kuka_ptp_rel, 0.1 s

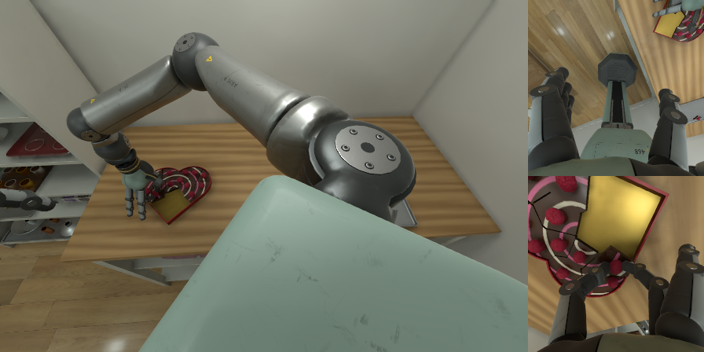R joints 94 25 -115 77 -68 9 42, 601 -186 856, -1 -1 -100, -20 98 -1, 14, tips 0 -17 145, 23 91 139, 0 16 147, -23 94 137. L joints 147 19 -108 110 -73 51 -89, 408 49 1225, 0 0 -100, 0 -100 0, 126, tips 0 76 145, 23 -74 147, 0 -74 147, -23 -74 147. Torso joints 745. Base. Head -60 54. Camera 92 -64 1462, 29 -50 -81, -87 -50 0

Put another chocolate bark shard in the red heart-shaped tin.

R: PTP_REL {A1 -0.22, A2 0.00, A3 -0.02, A4 0.04, A5 0.15, A6 -0.18, A7 0.06}
R: GRIP(0.0)
